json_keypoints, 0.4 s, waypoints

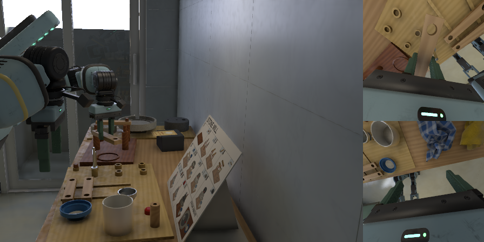R 371 -318 1077, -1 -1 -100, 1 -100 1, 110. L 447 215 967, 0 0 -100, -83 -56 0, 31. Base. Camera 562 -1108 1358, 12 96 -24, 99 -12 3
{"right": {"points": [372.8, -316.6, 1196.7, 371.0, -252.6, 1076.2, 372.0, -382.5, 1077.2]}, "left": {"points": [447.2, 215.4, 1087.0, 425.9, 200.7, 967.1, 468.3, 229.2, 966.9]}, "base": [0.0, 0.0, 0.000]}

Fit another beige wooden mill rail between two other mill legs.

{"right": {"points": [372.6, -316.5, 1197.8, 371.1, -252.4, 1077.3, 372.1, -382.4, 1078.2]}, "left": {"points": [444.7, 340.1, 1091.0, 439.3, 331.2, 971.1, 449.6, 348.4, 971.0]}, "base": [0.0, 0.1, 0.000]}
